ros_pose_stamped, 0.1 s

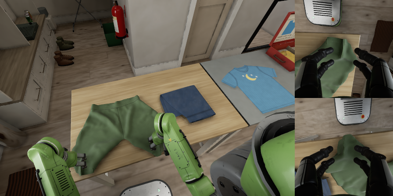R 320 -145 901, 1 0 -100, 6 100 1, 52, tips 18 -34 146, 18 34 147, -18 35 146, -18 -34 146. L 321 286 902, 1 0 -100, -6 100 0, 52, tips 19 34 146, 18 -34 146, -18 -34 146, -18 34 146. Base. Camera 102 -18 1647, 57 -15 -81, -25 -97 0
right_pose: {position: {x: 0.3199, y: -0.1449, z: 0.9005}, orientation: {x: 0.029, y: 1.000, z: 0.003, w: 0.003}}
right_gripper: {position: 0.0523}
right_thumb: {thumb_x: 0.0182, thumb_y: -0.0343, thumb_z: 0.1465}
right_index: {index_x: 0.0184, index_y: 0.0340, index_z: 0.1468}
right_middle: {middle_x: -0.0184, middle_y: 0.0345, middle_z: 0.1465}
right_ring: {ring_x: -0.0184, ring_y: -0.0342, ring_z: 0.1465}
left_pose: {position: {x: 0.3206, y: 0.2861, z: 0.9018}, orientation: {x: -0.028, y: 1.000, z: 0.002, w: 0.003}}
left_gripper: {position: 0.0521}
left_thumb: {thumb_x: 0.0186, thumb_y: 0.0341, thumb_z: 0.1464}
left_index: {index_x: 0.0184, index_y: -0.0341, index_z: 0.1465}
left_middle: {middle_x: -0.0184, middle_y: -0.0345, middle_z: 0.1464}
left_ring: {ring_x: -0.0184, ring_y: 0.0344, ring_z: 0.1465}
base: {forward: 0.0000, left: 0.0000, turn_left: 0.000}

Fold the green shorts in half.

right_pose: {position: {x: 0.3270, y: -0.1435, z: 0.9215}, orientation: {x: -0.011, y: 1.000, z: 0.000, w: -0.002}}
right_gripper: {position: 0.0520}
right_thumb: {thumb_x: 0.0183, thumb_y: -0.0350, thumb_z: 0.1464}
right_index: {index_x: 0.0184, index_y: 0.0338, index_z: 0.1468}
right_middle: {middle_x: -0.0184, middle_y: 0.0351, middle_z: 0.1470}
right_ring: {ring_x: -0.0184, ring_y: -0.0338, ring_z: 0.1464}
left_pose: {position: {x: 0.3273, y: 0.2846, z: 0.9211}, orientation: {x: 0.013, y: 1.000, z: -0.001, w: -0.001}}
left_gripper: {position: 0.0517}
left_thumb: {thumb_x: 0.0186, thumb_y: 0.0344, thumb_z: 0.1464}
left_index: {index_x: 0.0184, index_y: -0.0338, index_z: 0.1464}
left_middle: {middle_x: -0.0184, middle_y: -0.0341, middle_z: 0.1464}
left_ring: {ring_x: -0.0184, ring_y: 0.0349, ring_z: 0.1468}
base: {forward: 0.0001, left: 0.0000, turn_left: 0.000}
